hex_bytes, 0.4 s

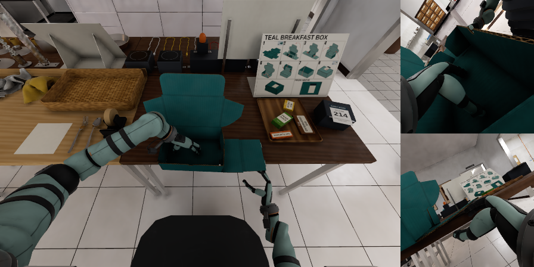R 199 578 197, -72 5 69, 64 -34 69, 48, tips 13 9 105, 18 70 105, 3 70 105. L -58 557 292, 3 100 0, -100 3 4, 81, tips 13 11 102, 18 -89 104, 4 -90 105. Base. Head 0 47. Camera 1350, 0 82 57, 100 0 0

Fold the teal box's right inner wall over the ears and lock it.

8EC8688077EC78D5AF67E8008008007FF7EF806800800800800800800800800800190800800800800800800800800800800800800800800
